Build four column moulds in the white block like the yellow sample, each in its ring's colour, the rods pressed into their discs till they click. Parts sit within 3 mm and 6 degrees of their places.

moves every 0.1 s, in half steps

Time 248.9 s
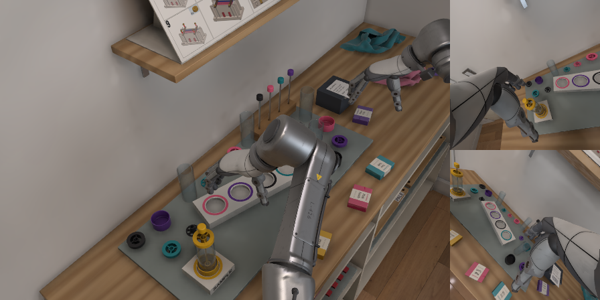C544 R584691485500600500410500543104t509490633i525612635m507613635r489613631e672700482 L492691413500600500590500457104t509510633i525388635m507387635r489387631e510672317

R502498497 L501498496
B503498497
B512491489
L502500501 B524482478
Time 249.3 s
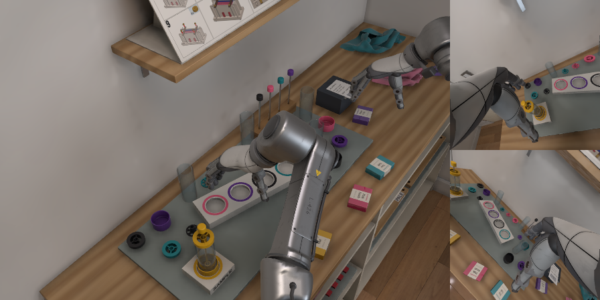C544 R586690488500600500411500545104t509490633i525612635m507613635r489613631e673700484 L492690418500600501589500455104t509510633i525388635m506387635r489387631e509672321

B534474468
B541468461
B545464457
B546463456
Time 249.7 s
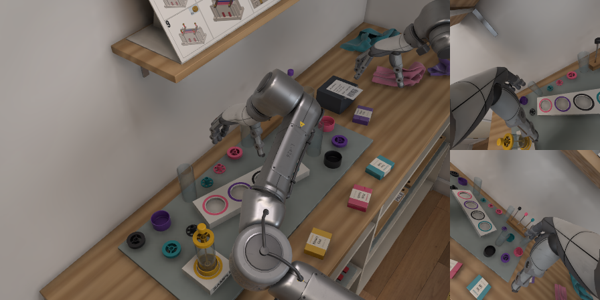C544 R596692517500600499417501556104t509490633i525612635m507613635r489613631e681700499 L494692459500600500583500444104t509510633i525388635m507387635r489387631e500672356

R505494491 B543465459
B538470464
B530477471
B520485481
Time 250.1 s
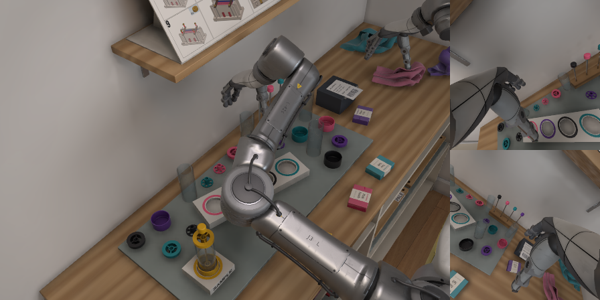C544 R607692538500600499423500564104t509490633i525612635m507613635r489613631e691700513 L500692491500600499577500436104t509510633i525388635m507387635r489387631e495672390

B508493492
hold
hold
hold
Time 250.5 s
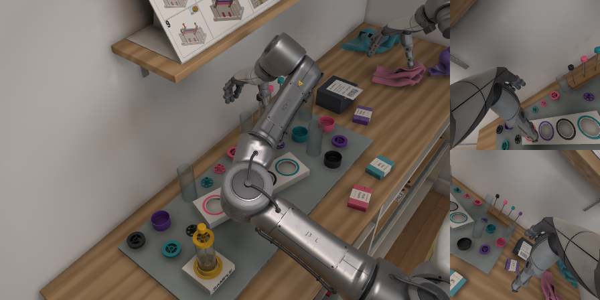C544 R608690538500600500423500564104t509490633i525612635m507613635r489613631e693700515 L501691490500600500577500436104t509510633i525388635m506387635r489387631e495672394

hold
hold
hold
hold
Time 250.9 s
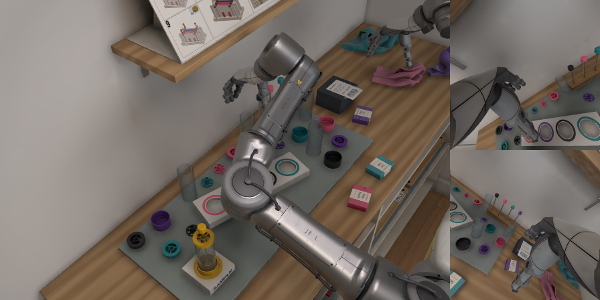C544 R608692539500600499423500564104t509490633i525612635m507613635r489613631e693700515 L501691492500600500577500436104t509510633i525388635m507387635r489387631e495672394

hold
hold
E502500
E519499
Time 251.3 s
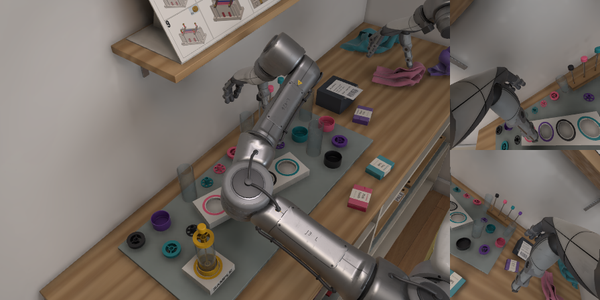C544 R608691539500600500423500564104t509490633i525612635m507613635r489613631e693700515 L501691492500600500577500436104t509510633i525388635m507387635r489387631e495672394

E546498
E572497
E582497
E569497
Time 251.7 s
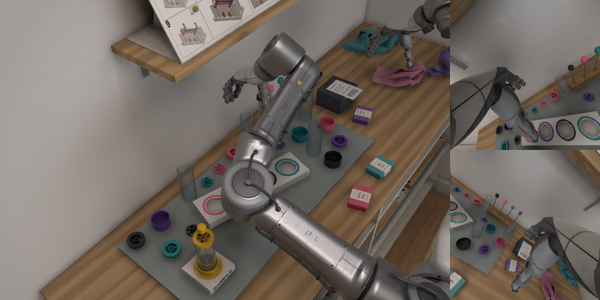C544 R608691539500600500423500564104t509490633i525612635m507613635r489613631e693700515 L501691492500600500577500436104t509510633i525388635m507387635r489387631e495672394

hold
hold
hold
hold
hold
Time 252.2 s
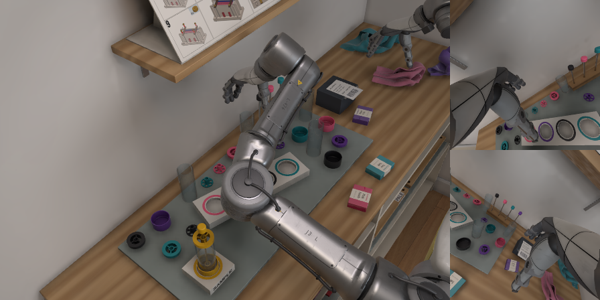C544 R608691539500600500423500564104t509490633i525612635m507613635r489613631e693700515 L501691492500600500577500436104t509510633i525388635m507387635r489387631e495672394

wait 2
Rm500499500
Ri498500500m499487501r500493501
Ri495500500m498454486r499465497
Ri493500499m499443464r500436470
Ri494500499m501454452r500444448
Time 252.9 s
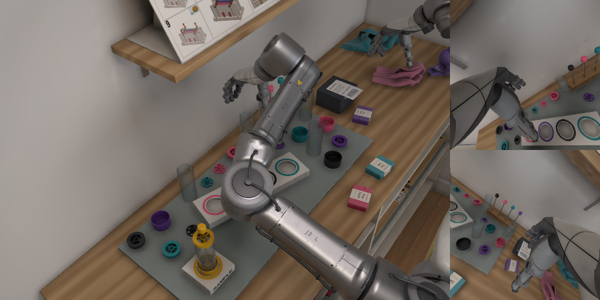C544 R608691539500600500423500564083t509490633i520612635m505567620r486572625e693700515 L501691492500600500577500436104t509510633i525388635m507387635r489387631e495672394

Rm501480464r503471447
Rm501495484
Rm501498493
Rm501500495r500500497
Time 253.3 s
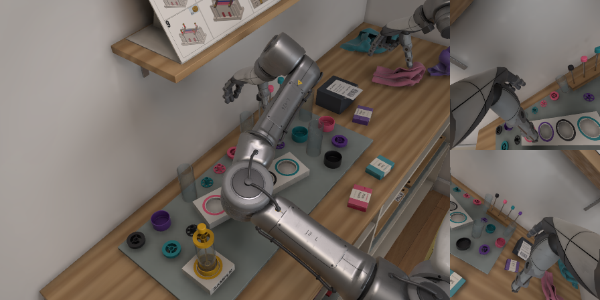C544 R608691539500600500423500564073t509490633i517612634m506547584r489543573e693700515 L501691492500600500577500436104t509510633i525388635m507387635r489387631e495672394

Rm500500496
hold
hold
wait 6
R492512489500490500500t501504501i500493502e506502497 L486508488500504500500
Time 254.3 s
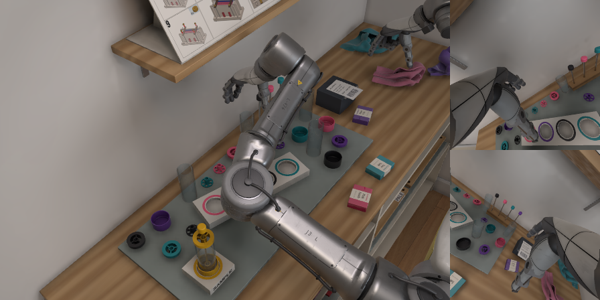C544 R608691539500600500423500564073t509490633i517612634m506547580r489544572e693700515 L501691492500600500577500436104t509510633i525388635m507387635r489387631e495672394

R481526480500478500500t501507501i499489502e513502493 L469520480500508500500
R472538474500470500500t502509500i500487501e504518499 L451532469500514500500
R468544472500468500500t502510500i500489500e490534507 L439540462500516500500
R465548472500466500500t502510500i500497500e480544511 L427548456501520499500
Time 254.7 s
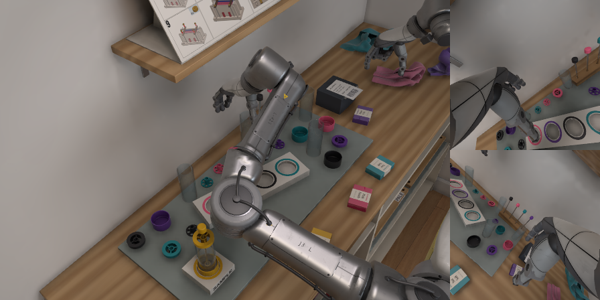C544 R603699535500600500412500548056t510500634i516597636m506547580r489544571e693703514 L491698486500600499571500429104t509510633i525388635m507387635r489387631e488677386

R467548471500464500500t501504500i500497500 L422554453501522499500
R467546471500464500500t500501500i500499500 L419556450500522500500
R469546471500464500500t500510500i500488500m500500498r500500499 L420556449500522500500
R469546471499464501500t500501500i500500499m501500500r501500500 L419556450500522500500
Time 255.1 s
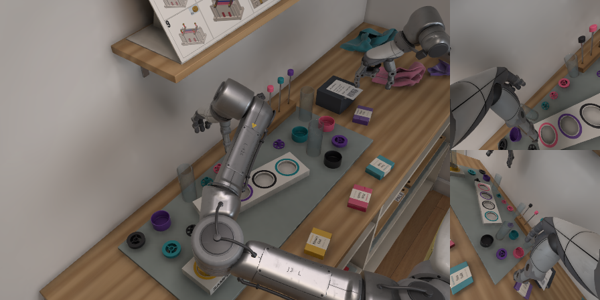C544 R595710529501600500403501522047t511507634i516593636m506547580r489544571e689712516 L474710477500600500557500418104t509510633i525388635m507387635r489387631e480688371

R467548471499466501500t500508500i500494500m501500500r500500499 L420554452500522500500
R468548472500466500500t500497500i500505500m500500501r500500501 L420556452501522499500
R468548472500464500500 L419556453501522499500e487532449
R467546471501464501500 L419556450500522500500
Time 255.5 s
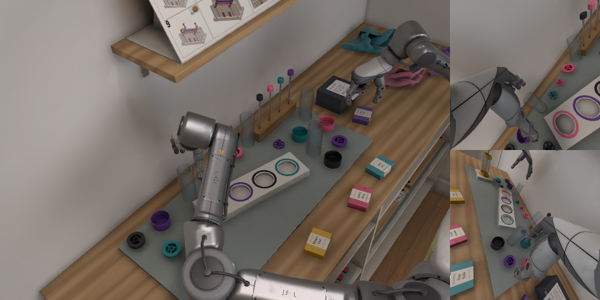C544 R588721523501600500400501496045t512509634i516593636m507547580r489543572e684720518 L457723467500600500543500409104t509510633i525388635m507387635r489387631e476696358

R468546472501466501500 L419554450501522501500
R469548474499466501500 L422554453501522501500
R469548474499464501500 L427550456500520500500
R469548474500464500500 L439544462500518500500
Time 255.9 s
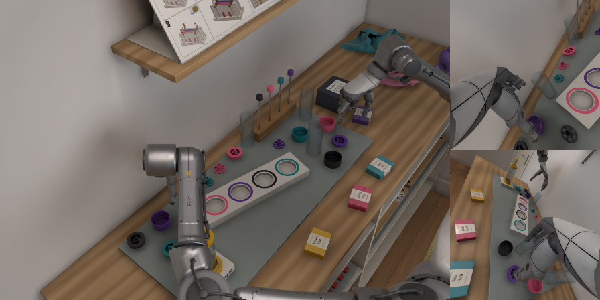C544 R581732518500600500405500469047t512508634i516594636m507547580r489544572e677728519 L440735457500600500527500404104t509510633i525388635m507387635r489387631e474702351

R471548473500466500500 L448536466500514500500
R471550473500466500500e453540500 L461526474501510501500
R472550474500464500500 L474518481501508501500
R472552477500464500500 L486508491
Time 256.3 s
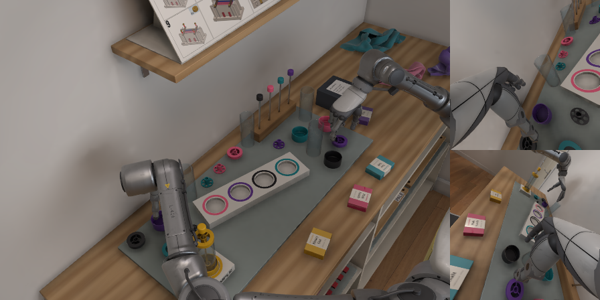C544 R574743513500600500416500445047t512508634i516594636m507547580r489544572e668736519 L430741452500600501518501402104t509510633i525388635m507387635r489387631e474705350

R474552478500466500500
R478550480500468500500
R483546483501470501500
R490538487501478501500
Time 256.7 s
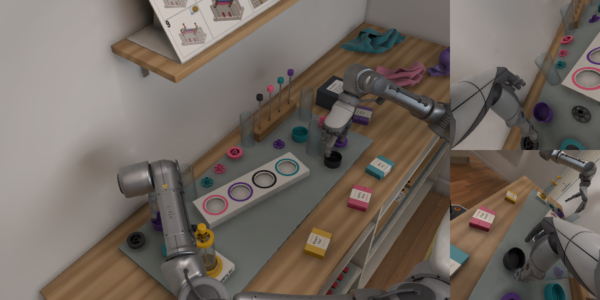C544 R569754509500600500432500426047t512508634i516594636m507547580r489544572e661742518 L430742452500600501518501402104t509510633i525388635m507387635r489387631e474706350

R497528494500490500500
R500516497500496500500
hold
R501500499
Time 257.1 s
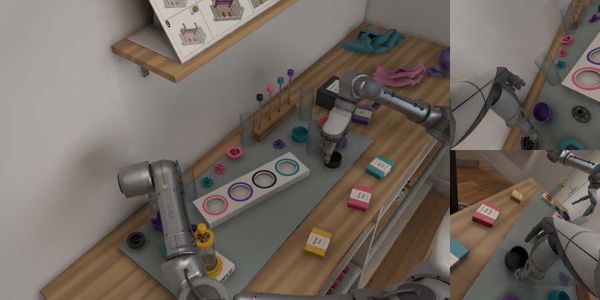C544 R568759508500600500436500423047t512508634i516594636m507547580r489544572e660744517 L430742452500600501518501402104t509510633i525388635m507387635r489387631e474706350

hold
hold
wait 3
R503496497 L504496496
hold
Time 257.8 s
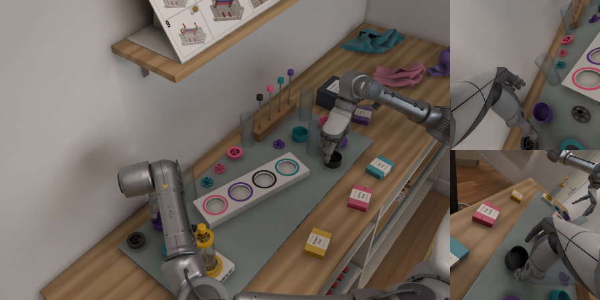C544 R568759508500600500436500423047t512508634i516594636m507547580r489544572e660744517 L430742452500600501518501402104t509510633i525388635m507387635r489387631e474706350

R503496497
hold
L500498497
R501500499i500499500
R499510501t501503500i500496500
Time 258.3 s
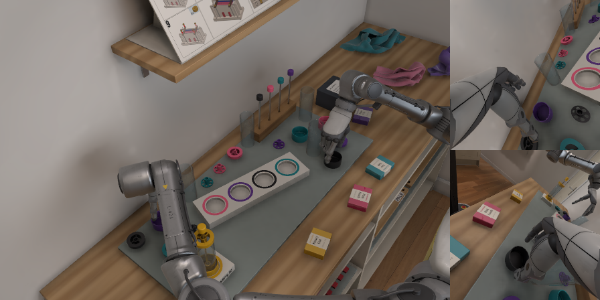C544 R569759508500600500436500423047t512508634i516594636m507547580r489544572e660744517 L430742451500600501518501402104t509510633i525388635m507387635r489387631e474706350

R497520503
R499524501i500496500
R501520499t501503500i500495500
R501514499
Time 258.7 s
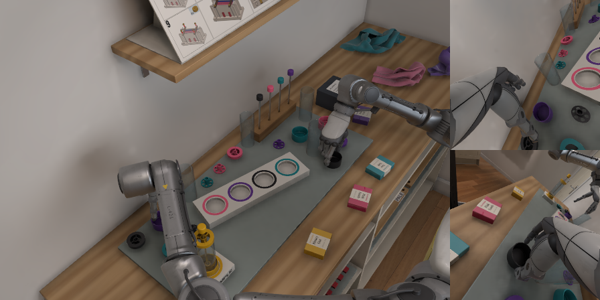C544 R568764509500600500436500423040t512511634i516588636m507547580r489544572e660746516 L430742451500600501518501402104t509510633i525388635m507387635r489387631e474706350

R501506499t501503500i500495500
R501502499i500495500
Rt501502500i500495500
Rt500499500i500499500r500500499
R501496499t500505500i501494499m500500499r500500498
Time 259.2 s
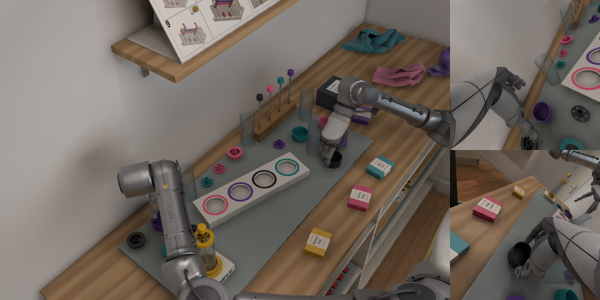C544 R568764509500600500436500423037t512512634i516584636m507547580r489544571e661746516 L430742451500600501518501402104t509510633i525388635m507387635r489387631e474706350

R501486499t500512499i501488498m500500496r500500497
R501474499t501516498i501485497r500500497
R500466497t501516498i501486498m500500497r500500497
R500462497t501517498i502484498m500500497r500500497
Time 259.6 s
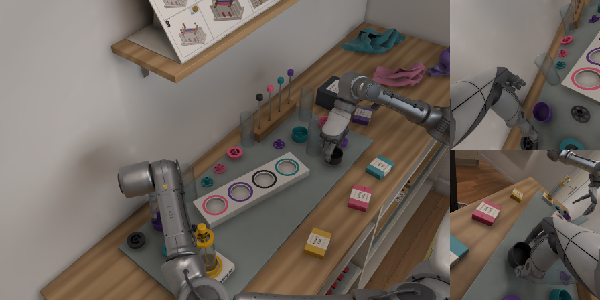C544 R568759509500600500436500423034t513514634i516582635m507547576r489544568e660744517 L430742451500600501518501402104t509510633i525388635m507387635r489387631e474706350

R501468499t501516498m500500497r500500497
R501478499t501516498m500500497r500500497
R501488499t501516498i501484497m500500497r500501497
Rt501516498m500500497r500501497
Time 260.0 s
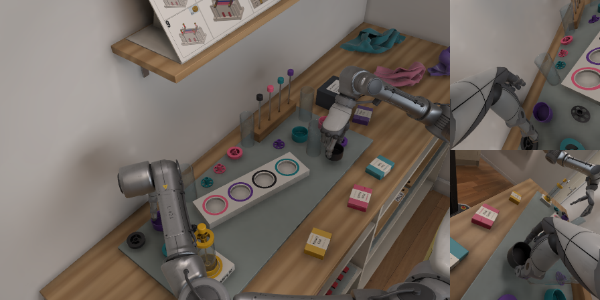C544 R568755509500600500436500423034t513514634i517582636m507547572r489544564e659742518 L430742451500600501518501402104t509510633i525388635m507387635r489387631e474706350

Rt501516498m500500497r500501497
Rt501516498m500500497r500501498
R500496497t501516498m500501498r500501498
R497480497500506500500t501516498m500501498r500501499
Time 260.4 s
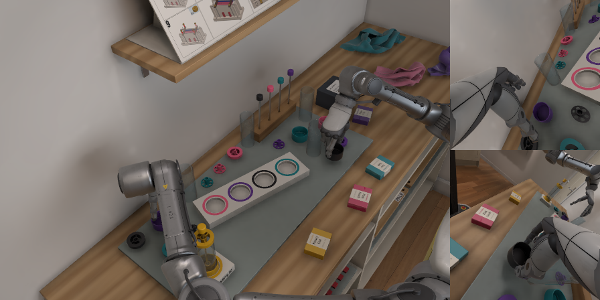C544 R568755509500600500436500423034t513514634i516582635m507548568r489546561e659742518 L430742451500600501518501402104t509510633i525388635m507387635r489387631e474706350

R492464494500510500500t501516498m500501499r500501499
R475454488500516500500t501516498e467490509
R454454481500520500500t501516498
R431462472500524500500t501516498
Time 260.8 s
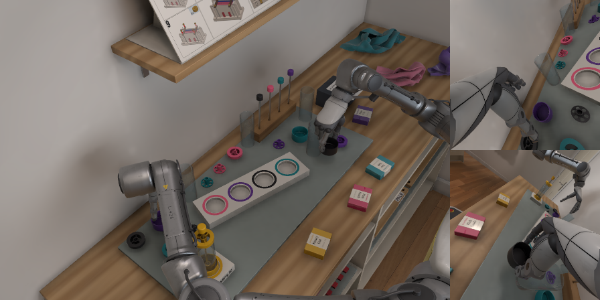C544 R560746506500600500426500432035t513514634i516582635m507548568r489546560e653739520 L430742451500600500518500402104t509510633i525388635m507387635r489387631e474706350

R416470467500526500500t501516498
R410482464500528503500t501516498
R407492464500528503500t501516498
R406500463501528501500t501516498
